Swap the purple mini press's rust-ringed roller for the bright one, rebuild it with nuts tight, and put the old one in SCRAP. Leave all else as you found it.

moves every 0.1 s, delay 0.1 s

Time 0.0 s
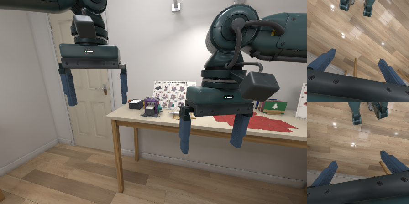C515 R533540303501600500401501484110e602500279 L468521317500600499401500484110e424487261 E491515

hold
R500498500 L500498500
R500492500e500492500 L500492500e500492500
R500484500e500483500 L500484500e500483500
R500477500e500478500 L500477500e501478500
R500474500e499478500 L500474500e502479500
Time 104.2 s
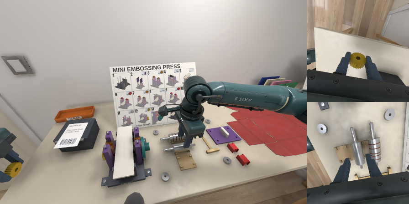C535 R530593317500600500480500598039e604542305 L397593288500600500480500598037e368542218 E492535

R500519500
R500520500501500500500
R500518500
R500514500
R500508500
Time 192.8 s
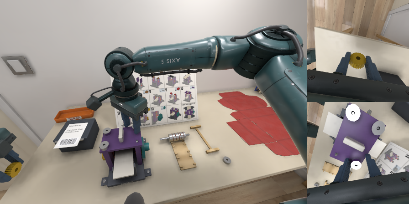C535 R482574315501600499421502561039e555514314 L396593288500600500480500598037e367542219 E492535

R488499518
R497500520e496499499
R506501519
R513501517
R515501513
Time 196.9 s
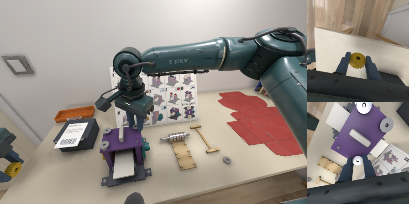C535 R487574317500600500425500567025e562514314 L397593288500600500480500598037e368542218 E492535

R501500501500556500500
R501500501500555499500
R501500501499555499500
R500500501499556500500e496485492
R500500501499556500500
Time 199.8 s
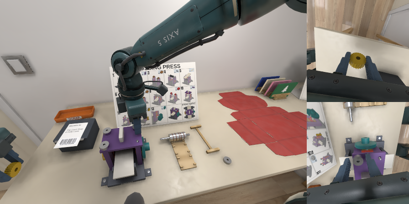C535 R487574317500600500535500406039e550485293 L396593288500600500480500598037e368542218 E492535

R503485499500497500500
R516482498500487500500
R536487495500471500500e541496497
R551494493500459500500
R557498493500455500500
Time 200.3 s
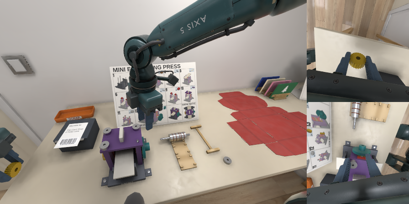C535 R501568315500600500569500427039e567484291 L397593288500600500480500598037e368542218 E492535

R557501493501454500500
R558504492501454499500
R558506492500454499500
R558508492500454499500e564541489
R557511493500454499500
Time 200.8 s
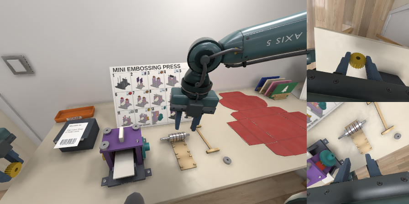C535 R533570311499600500600501507039e603499288 L397593288500600500480500598037e368542218 E492535

R556514493500454499500
R555518492501454499500e549555472
R554523493501454499500
R550530494500454499500
R542537494500455498500
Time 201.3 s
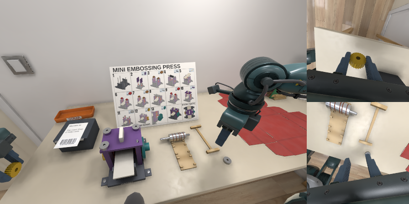C535 R562581307499600500558501582039e629529271 L396593288500600500480500598037e368542218 E492535

R529536495500463498500
R516529497500473499500
R507519500500483499500
R502508500
R500502500500499500500
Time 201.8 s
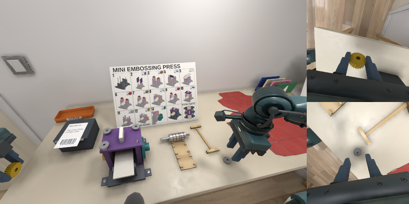C535 R571594306500600500517500599039e633539264 L396593288500600500480500598037e368542218 E492535

hold
R500500500500500500500
R500504500
R500511499
R499517499500499500500
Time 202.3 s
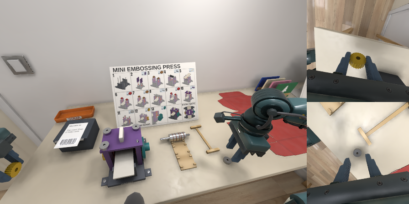C535 R571596306500600500517500599039e633539264 L397593288500600500480500598037e368542218 E492535

R499520499e501506503
R500520499
R500517500
R500511500
R500505500
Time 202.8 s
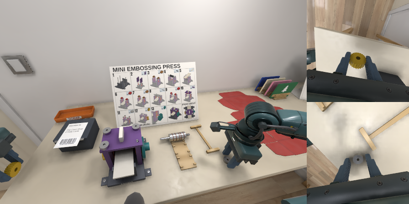C535 R570606306500600500516500599039e633541265 L396593288500600500480500598037e368542218 E492535

hold
hold
R500500500500500500461
hold
hold
hold
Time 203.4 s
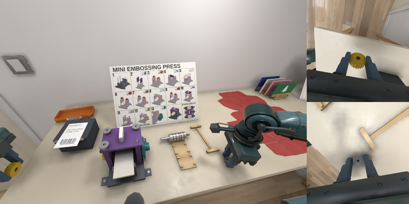C535 R571606306500600500516500599025e633541265 L397593288500600500480500598037e368542218 E492535

hold
hold
R500493500500498500500
R499481500500493500500
R494468500500481500500
R487455500500463500500
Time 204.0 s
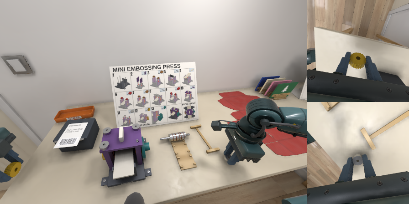C535 R569598306500600500502500600024e633540265 L396593288500600500480500598037e368542218 E492535

R477451500500451499500
R466455500500447499500
R456462499499447500500
R450469499499447500500e468462542
R446474499500445500500e461462542
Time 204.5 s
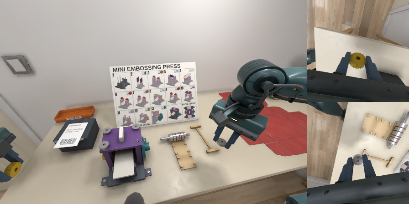C535 R550575305501600500418501557024e621523283 L396593288500600500480500598037e368542218 E492535

R444479499500446501500e456469540
R441483499500446501500e451477539
R442488499500447501500e448484536
R441491499500446501500e445490533
R440494499500446501500e442495530
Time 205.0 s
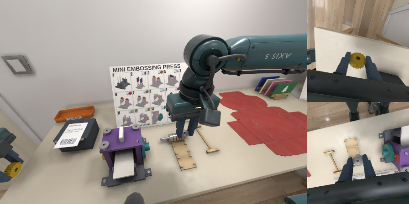C535 R521567304501600500406501467024e599512300 L397593288500600500480500598037e368542218 E492535

R441498500500447501500e442501525
R442501500501448501500
R453506500501457501500
R470511500501472501500
R486511501501485501500
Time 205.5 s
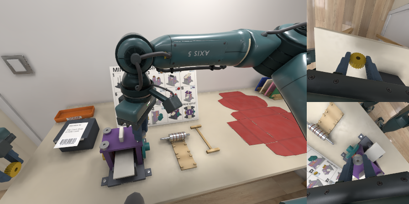C535 R491568303500600500471500404024e566514314 L397593288500600500480500598037e368542218 E492535

R496506501
R500502501
hold
hold
hold
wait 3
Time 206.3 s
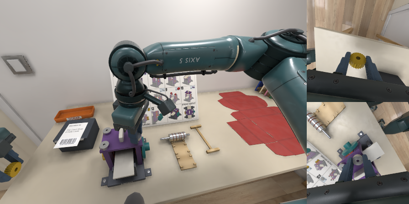C535 R490570303500600500476500403024e564515314 L396593288500600500480500598037e368542218 E492535

R500505501
R500509501499500499500
R500508501
R500505502
R499503500
R499504499500503500500
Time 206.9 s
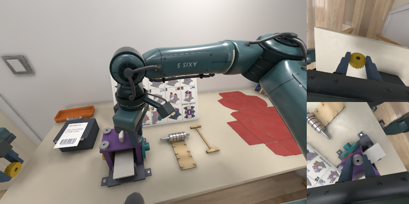C535 R490572304501600499476499403024e564517315 L396593288500600500480500598037e368542218 E492535

R500503500500521500500e500492497
R501501499500540500500
R501502500500548500500
R500502501500549500500
R500502501500549500500e500487494
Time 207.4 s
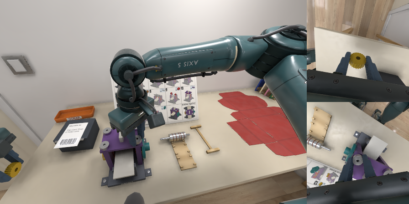C535 R490573303500600500426500432024e564512313 L397593288500600500480500598037e368542218 E492535

R500502500499549500500
R500502500499549500500
R499501500499546500500e499486493
R499498500500529500500
R499495500
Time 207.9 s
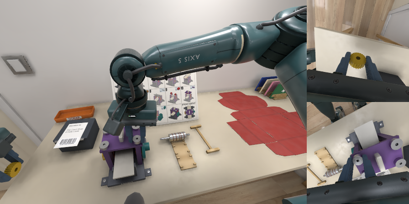C535 R490573303500600500401500513024e563505309 L396593288500600500480500598037e368542218 E492535

R499494500
hold
hold
R499498492500500501513
R500502486
R503503488
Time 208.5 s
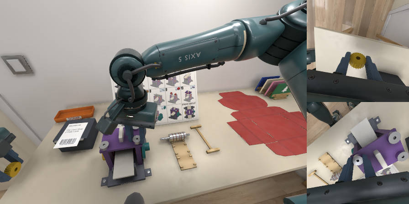C535 R490573302499600500401499517027e564505309 L396593288500600500480500598037e368542218 E492535

R506503498
R506502507
R505501513
R506501516
R507501516
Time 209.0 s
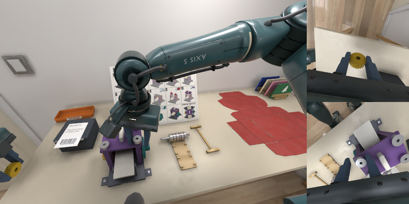C535 R491574302499600500401499516038e566506310 L397593288500600500480500598037e368542218 E492535

R511501511
R516501506
R519501499500500498500
R518501492
R510501486e507495496
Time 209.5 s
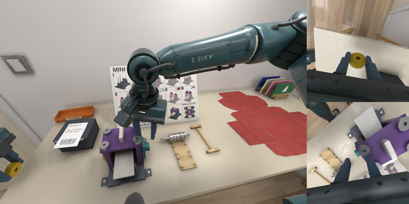C535 R497574307499600500402499518038e573507309 L396593288500600500480500598037e368542218 E492535

R504501483
R499501479
R494500481
R490500485
R486500490
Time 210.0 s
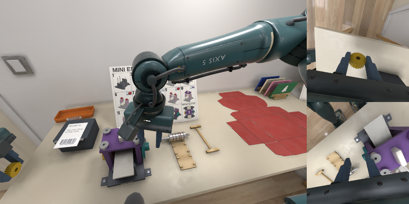C535 R499574299501600500402501518036e571505308 L396593288500600500480500598037e368542218 E492535

R481500496
R480500504
R487500511
R494500517
R500500520
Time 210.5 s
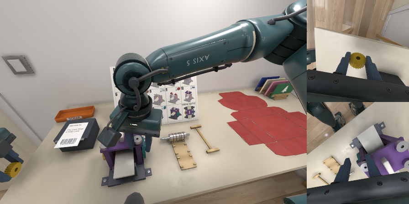C535 R492574299500600499401500516038e565506310 L397593288500600500480500598037e368542219 E492535

R505500519
R508500516e507500499
R511501513
R516501507
R519501499
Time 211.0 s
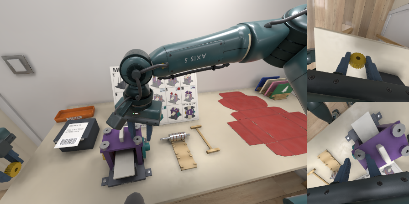C535 R493574307499600500401499517038e568506310 L397593288500600500480500598037e368542218 E492535

R516501491
R511500487
R505500483
R498500480
R493500481
